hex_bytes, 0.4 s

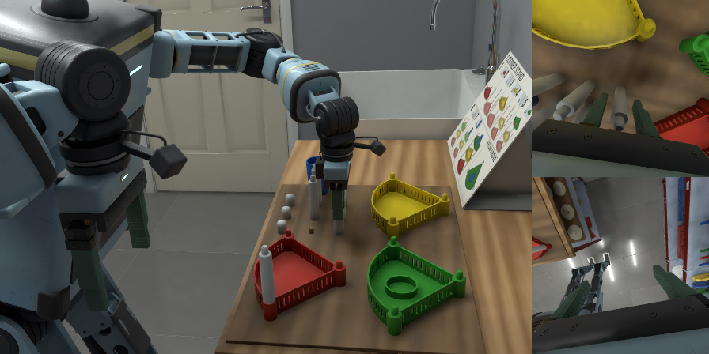R -185 349 570, 0 100 0, -18 0 -98, 110. L 111 606 1165, 0 100 1, -18 1 -98, 44. Base. Camera 676, -3 41 91, 100 7 0

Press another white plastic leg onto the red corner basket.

8008008008008008000008027FF88E7EF8097E399D800800800
